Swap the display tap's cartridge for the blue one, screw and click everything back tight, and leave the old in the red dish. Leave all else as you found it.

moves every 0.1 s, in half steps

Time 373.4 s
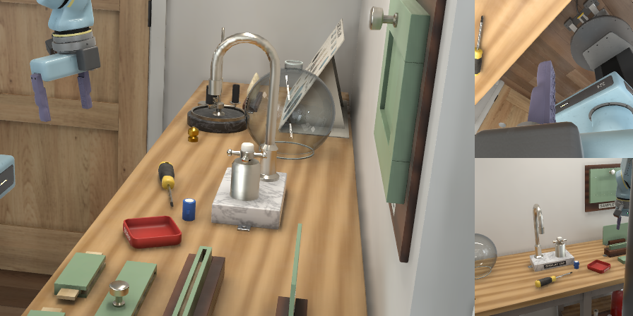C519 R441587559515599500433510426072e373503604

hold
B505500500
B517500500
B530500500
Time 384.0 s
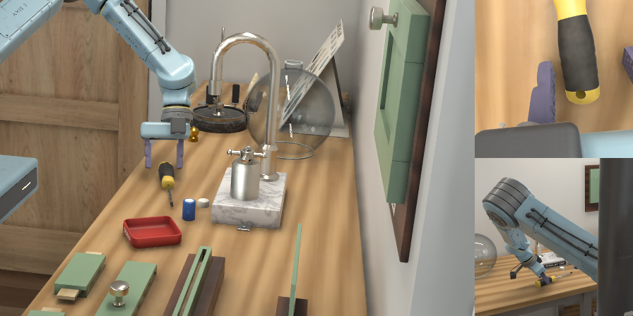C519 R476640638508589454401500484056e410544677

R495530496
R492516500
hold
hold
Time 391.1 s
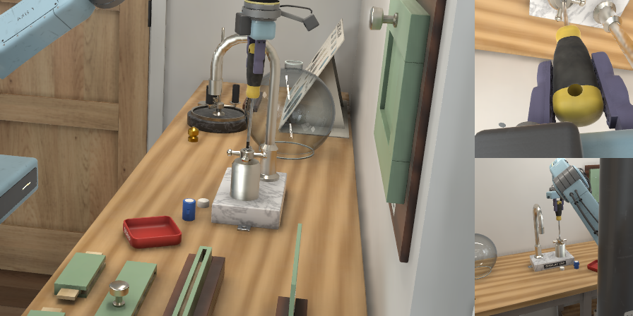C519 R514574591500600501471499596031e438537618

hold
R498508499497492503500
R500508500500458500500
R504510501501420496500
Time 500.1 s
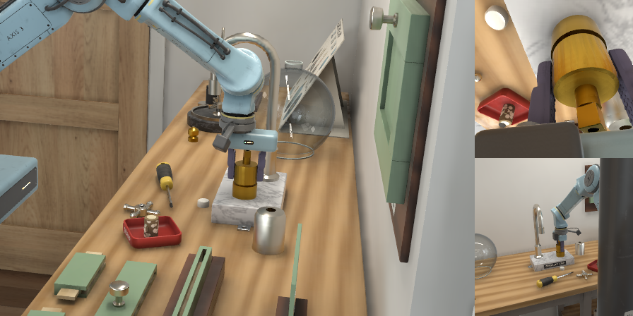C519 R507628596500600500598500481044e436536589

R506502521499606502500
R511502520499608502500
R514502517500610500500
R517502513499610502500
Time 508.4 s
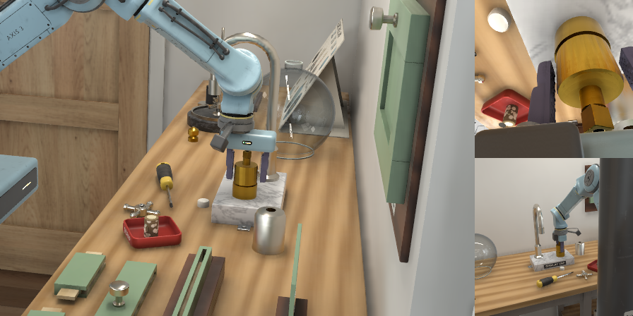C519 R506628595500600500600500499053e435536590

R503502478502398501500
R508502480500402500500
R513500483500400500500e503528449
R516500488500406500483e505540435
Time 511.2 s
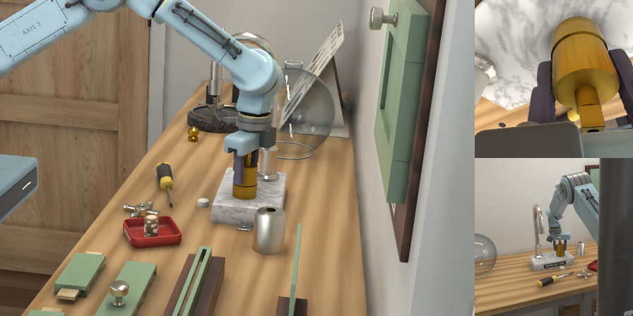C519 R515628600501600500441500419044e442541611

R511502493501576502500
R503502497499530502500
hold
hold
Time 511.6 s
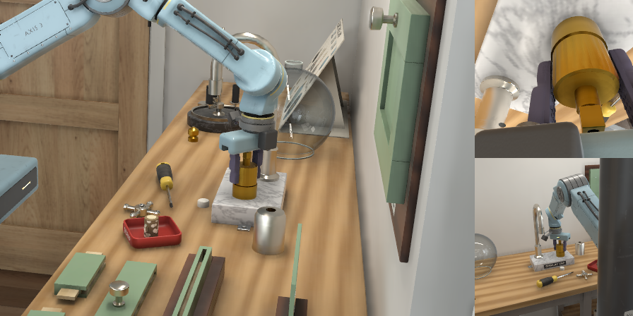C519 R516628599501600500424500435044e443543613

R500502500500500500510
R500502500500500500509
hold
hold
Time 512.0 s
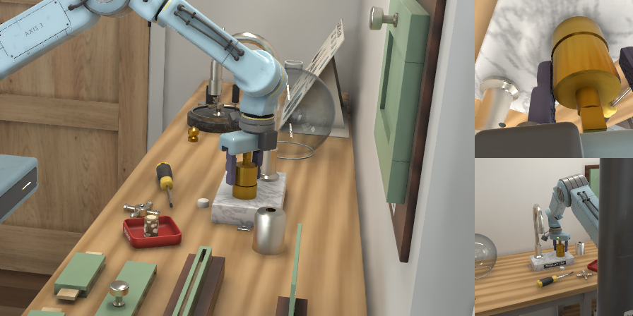C519 R516628599500600500424500435053e443543613

R498500501500486500500
R493500508500444500500
R487498515500408500500
R481498513500392500500
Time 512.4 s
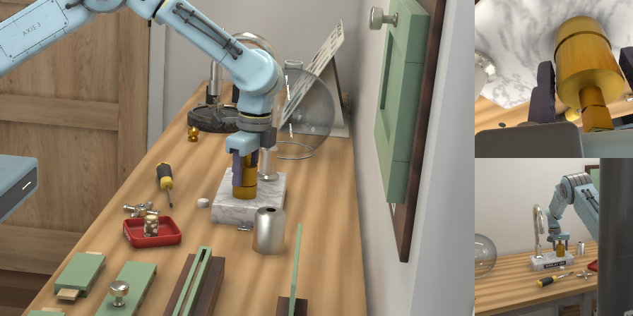C519 R514628601500600500463500407053e442541611

R477500506500390500500
R475500499500388500500
R476500495500392500500
R480498490500392500500
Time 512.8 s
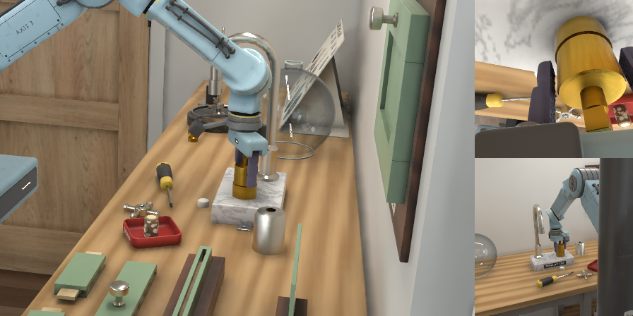C519 R509628601500600500544500410053e438537603

R481498486502390501500
R484500483502390501500
R489500480501392498500
R492500477501394498500
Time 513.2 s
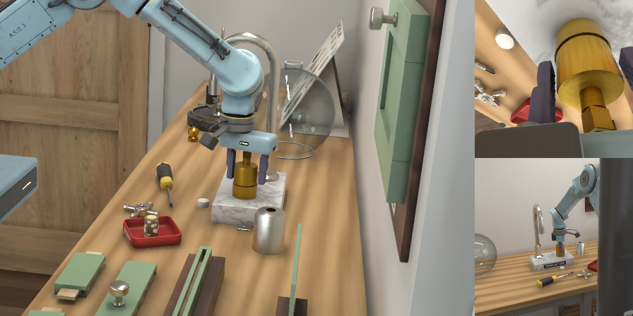C519 R506628597500600500596500473053e436535593

R497500476500396500500
R503500478500396500500
R506500479500396500500
R512500481500398500500
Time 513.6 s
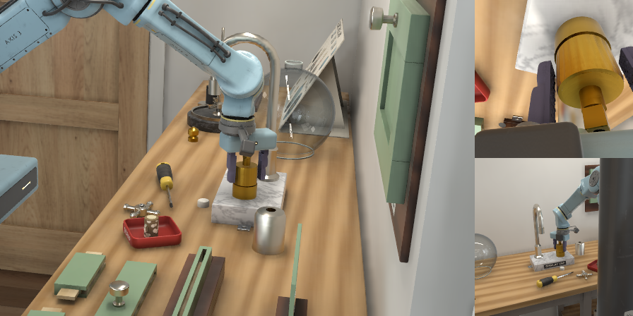C519 R507628592500600500587500550053e435538585

R517500486500404500483e506530452
R512500493500434500500e505528456
R506500495502474501500
hold
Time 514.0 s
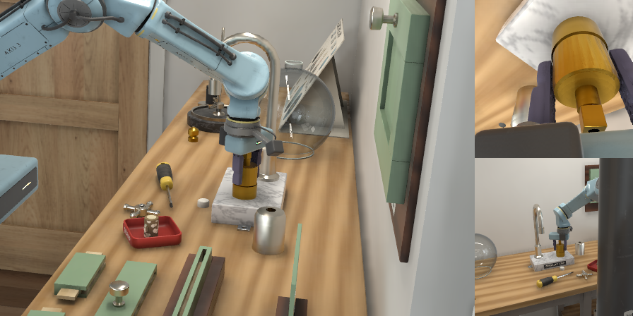C519 R509628591500600500561500579044e436542577

hold
hold
R500500500500504500500
R494500505500534500500e499486525
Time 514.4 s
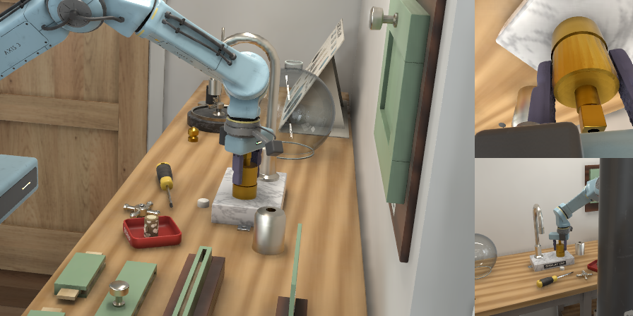C519 R509628591500600500564500577044e436542577

R490500512500574500500
R489500516500598500500
R492500519500602500500
R496502520500604500500
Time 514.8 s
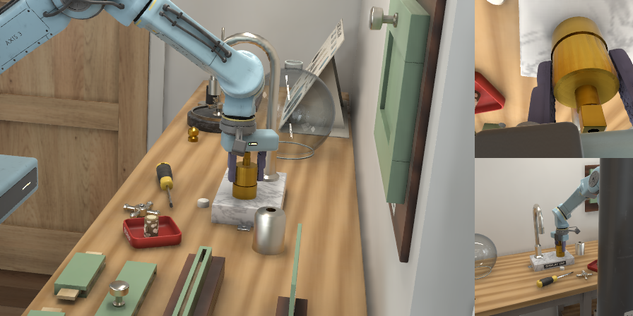C519 R507628594500600500599500515044e436538585

R500502521500606500500
R504502522500606500500
R508502521499608502500
R511502518499610502500
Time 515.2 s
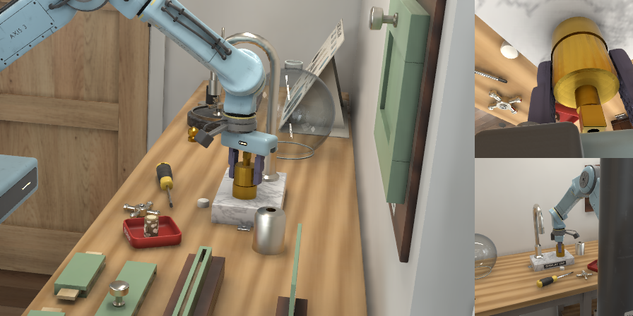C519 R508628599500600500578500438044e437536594

R514502515499608502500
R517502512499610502500
R520502508499610502500
R520502504499610502500
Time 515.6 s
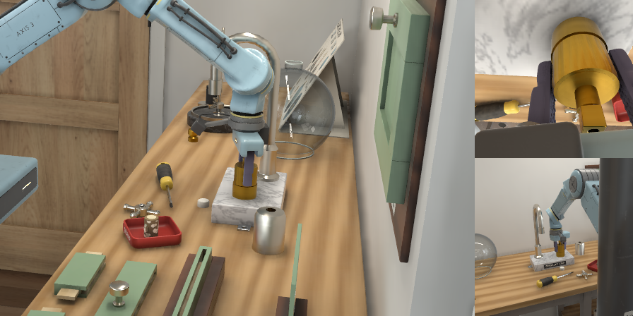C519 R512628601501600500506500400044e439538603

R521502500499608502500
R520502496501610502500
R517502491501610502500
R513502491499590502500
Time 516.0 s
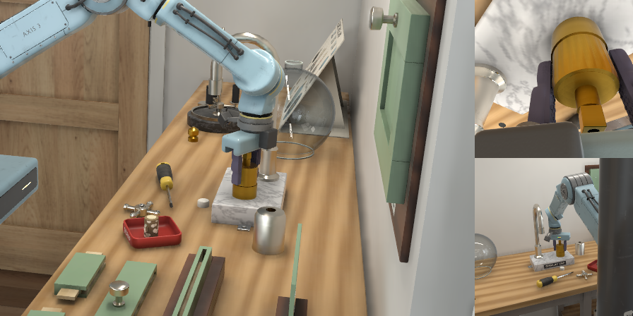C519 R516628600500600500432500427044e442541610

R506502495500546500500
R501502498
hold
hold
R498502499502500501510
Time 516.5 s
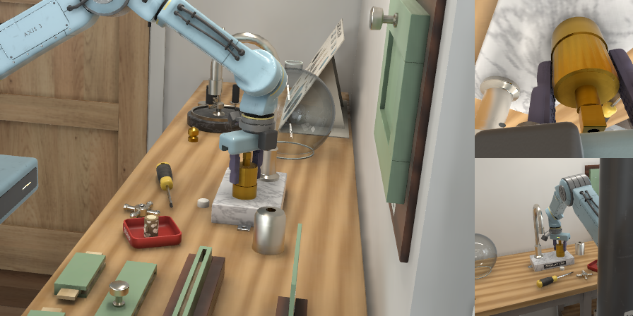C519 R516628599501600500424500436044e443542611

R498502499502500501509
R498502499
hold
R497500503500478500500
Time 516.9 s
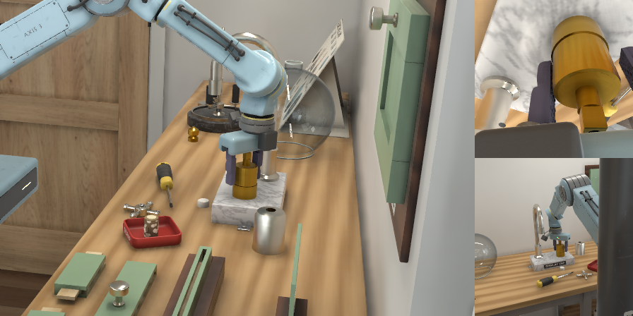C519 R516628600500600501425501434053e443543611

R491500510500434500500
R485500514500400500500
R483500509500392500500
R480500504501392498500
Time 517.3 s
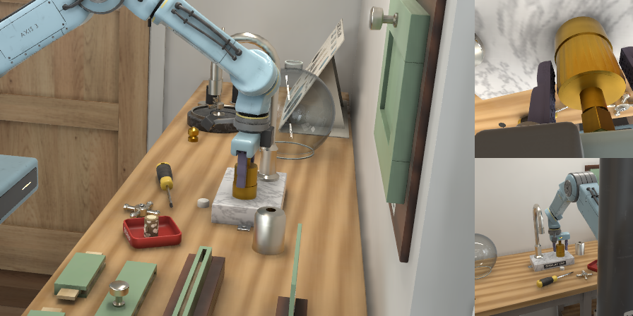C519 R513629602500600500487500401053e441540607

R475498499501390498500
R476498495500390500500
R480498490500390500500
R482500484501392498500
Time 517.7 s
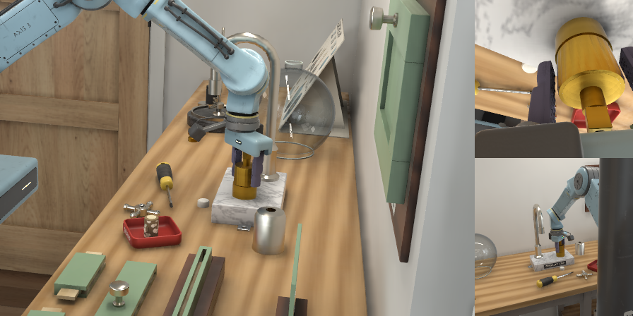C519 R508628600500600500566500425053e438537599

R485500481501390498500
R489500480500392500500
R494500477500394500500
R499500477500396500500
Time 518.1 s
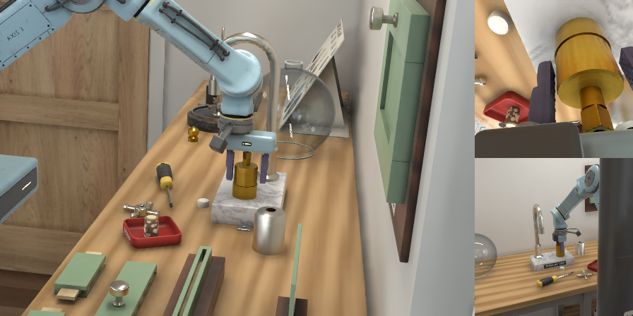C519 R506628595500600500600500497053e435536589

R503500478500398500500
R506500479500400500500
R512500483500400500500e504526451
R516502488502404501483e507540435
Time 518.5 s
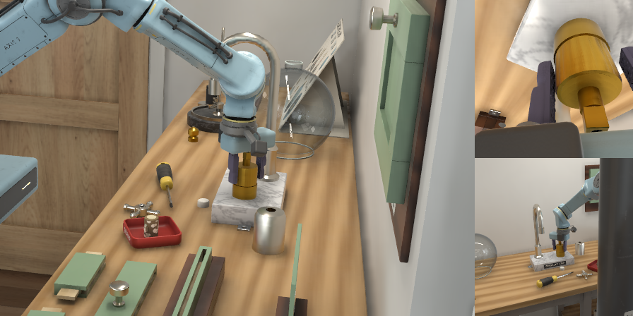C519 R507628592500600499581500559053e436540580

R513500491502438501500e504532451
R506500495500478500500e501514482
hold
hold
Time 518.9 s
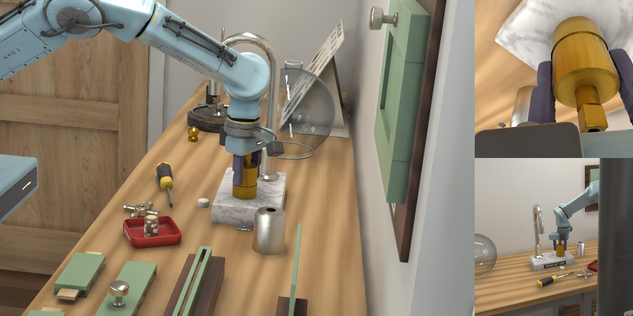C519 R509629591500600500561500580044e436544574

hold
R498500501500506500500
R494500507500540500490e498482527
R488500511500578500500e497474539
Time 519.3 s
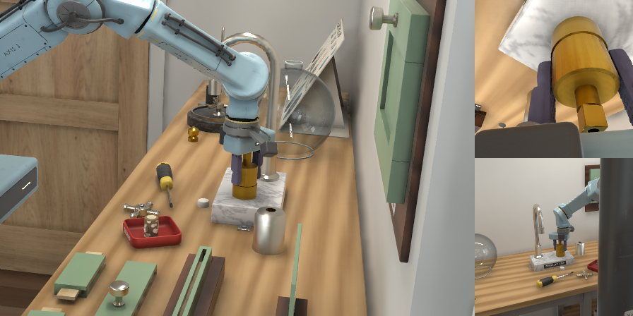C519 R508628591500600500576500565044e436543576

R488500517500596500500
R492500519500602500500
R496500522500602500500
R500500521500604500500
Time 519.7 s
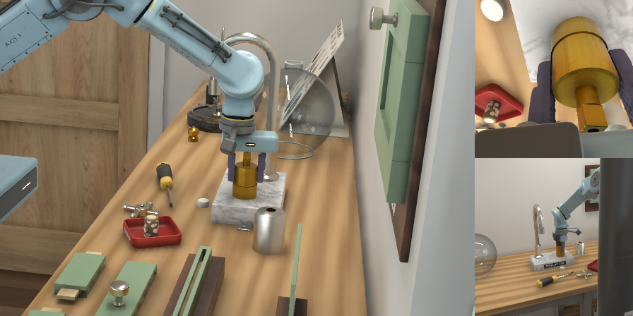C519 R507628595500600500600500494044e436538583

R504500522500606500500
R508500521499608502500
R511500520499606502500
R512500514499586502500
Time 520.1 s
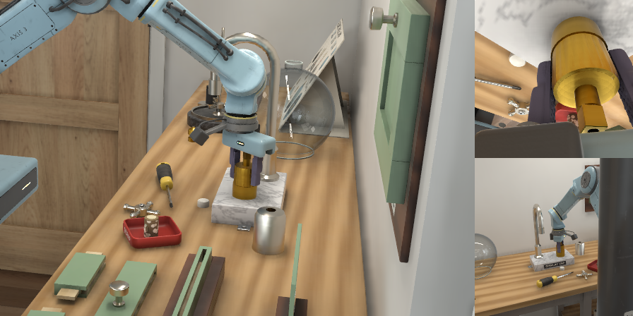C519 R508628599500600500566500425044e437537592

R512502510500564500500
R510502507500554500500
R510500507500552500500
R511502505500552500500
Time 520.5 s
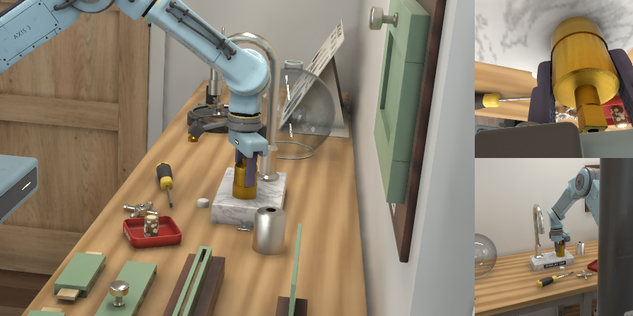C519 R510628600500600500531500405044e438538597

R511502503500552500500
R510502503500540500500
R506502502500526500500
R498500499500496500500
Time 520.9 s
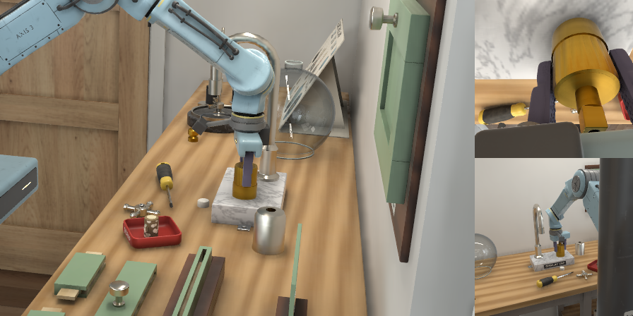C519 R511628601500600500509500400044e439538600

hold
R498500499
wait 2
R502500501500510500500
R504500501500522500512
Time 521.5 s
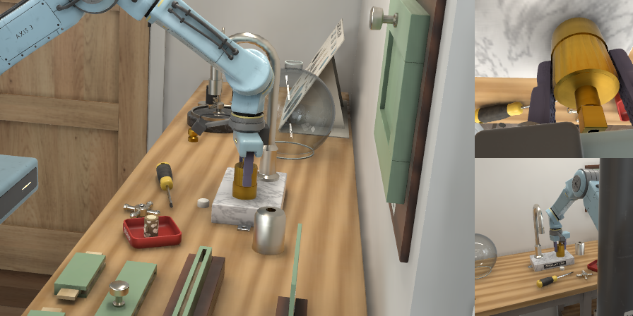C519 R511628601500600500511500401044e439538600

R504500501500520500500
hold
hold
R500498500
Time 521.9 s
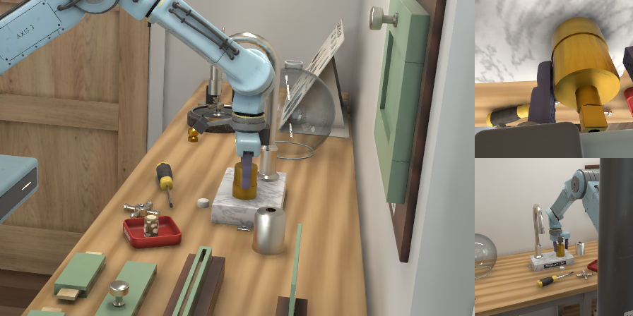C519 R512628601500600500503500400056e439539601

R499484502
R499462504
R502430501
R503410489499502498516
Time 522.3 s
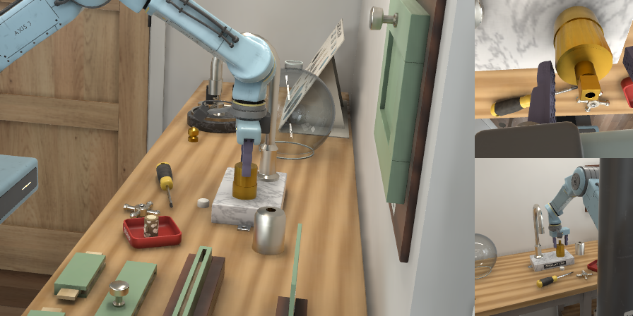C519 R512620601500600500503500400056e437535601

R515424450497506491500
R525454411497508482500
R530484388497512476500
R523498390494516471500
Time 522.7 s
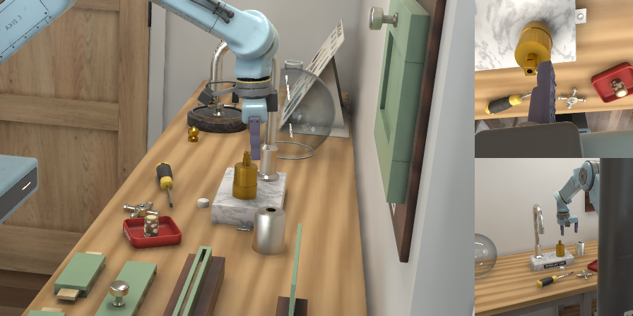C519 R516609585512599497496497400072e433532595

R504528418494520471500
R484554449499524470500
R476564468499524470500
R474556482499520475500
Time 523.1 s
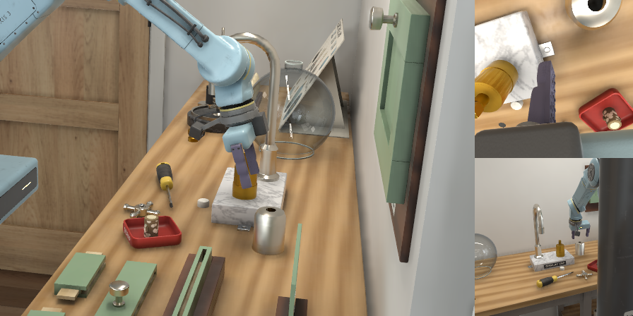C519 R515616572531595491481497402072e429529590

R480540496501514484500
R490520499
R498506499
R500500500500500500500
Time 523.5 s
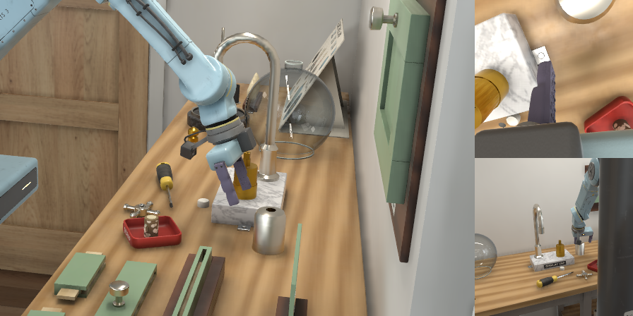C519 R512623570539591489473500404072e428528591

hold
R512504495
R539514487
R558524480
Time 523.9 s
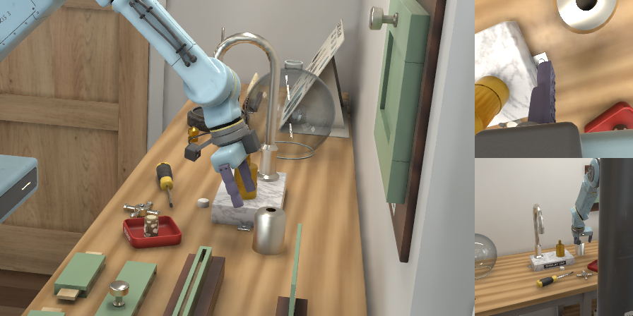C519 R516624569539591488473500404072e431531590

R563530477
R552536480
R529544488
R507538496
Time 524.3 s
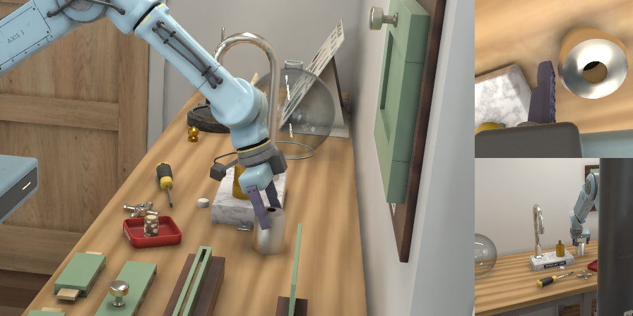C519 R526633565539591489473500404072e439542587

R499522496
R499510496
R499502498
hold
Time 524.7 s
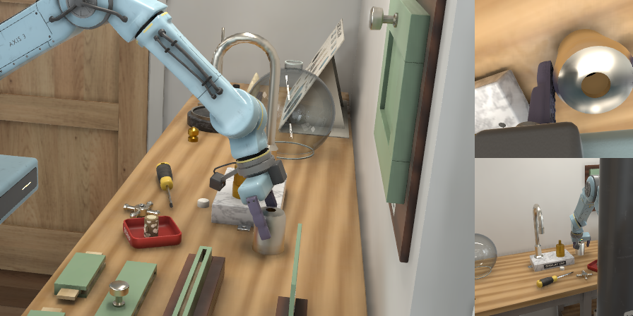C519 R526636564539591489473500404072e440544586

R500498500500500500477
hold
R500500500
hold
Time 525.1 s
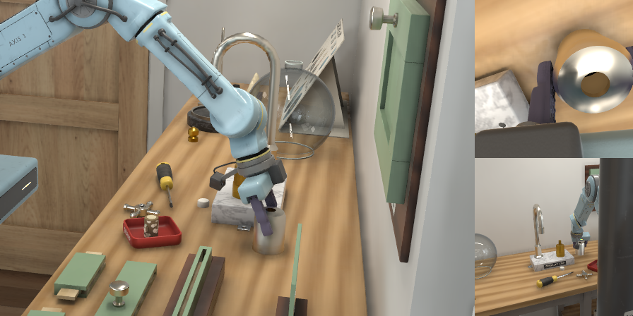C519 R526636564539591489473500404056e440543586

hold
hold
hold
R500500500500500500490
hold
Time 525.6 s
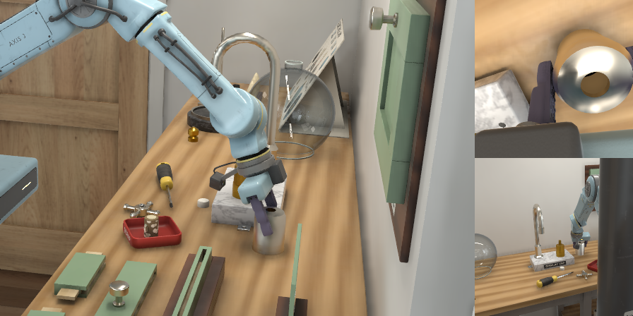C519 R526636564539591489473500404056e440543586

hold
hold
hold
R499472502
R498440508
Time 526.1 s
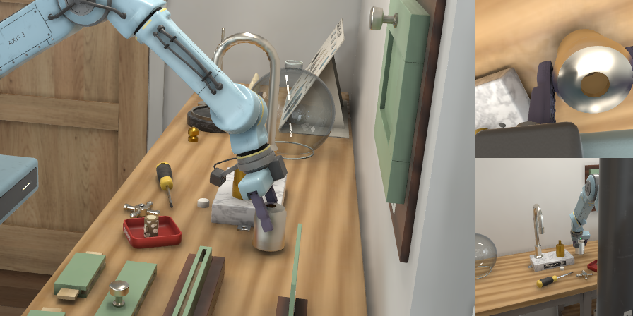C519 R526631564539591489473500404056e439542586

R492412527500496500500
R487402544500492500500
R483394556500492500500
R479392563499492502500
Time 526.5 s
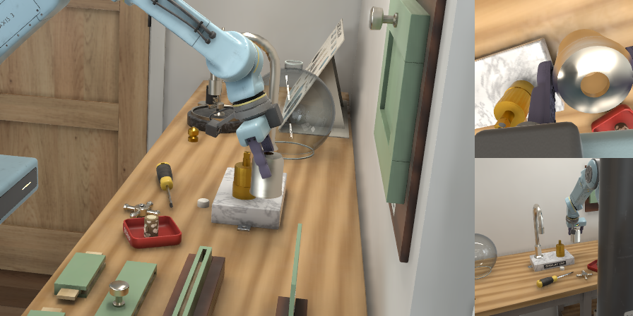C519 R523609574540591491478500403056e431530592

R475402576499488502500
R473418588500486500500
R470458600500486500500
R470498600500486500500
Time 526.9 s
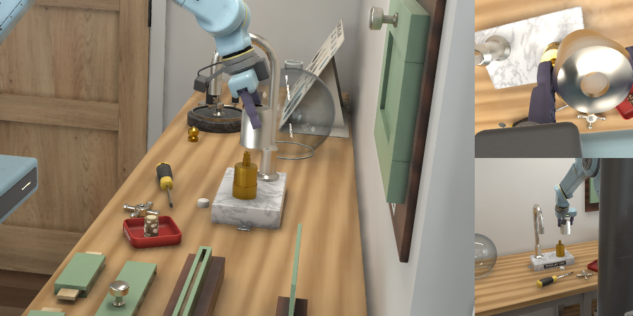C519 R517596594540591494487499401056e421520601

R480524573500488500500
R488532538
R496524513500498500500
R499508504500498500500
